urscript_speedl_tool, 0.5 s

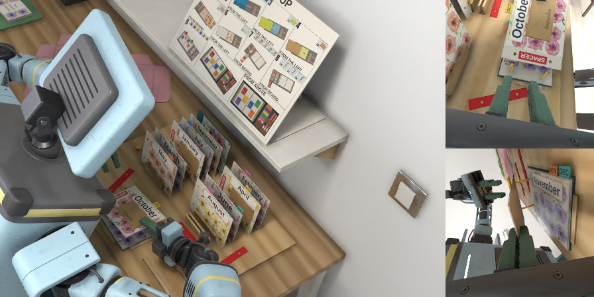R -65 1294 957, -70 20 69, 12 98 -17, 3. L -174 1287 1138, 42 68 -60, -82 1 -57, 24. Base. Camera 1380, 7 72 69, 99 -10 0

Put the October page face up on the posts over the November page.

speedl(in_tool([0.003, -0.012, 0.024, 0.00, 0.02, 0.01]), a=5) # right
rq_move(255) # right
speedl(in_tool([-0.024, 0.000, -0.010, -0.13, -0.18, 0.28]), a=5) # left
rq_move(160) # left
set_base([0.000, 0.000, 0.000])
